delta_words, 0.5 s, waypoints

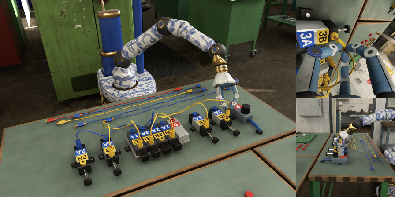R 319 594 865, 10 72 -68, 7 -69 -72, 9, tips 0 -17 146, 10 3 145, -10 3 144. Base. Camera 701, -2 53 85, 100 3 0

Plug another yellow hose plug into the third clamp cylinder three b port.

R left 1 down 7 near 2 close 9t500500500i491499496m509499496 B500500500
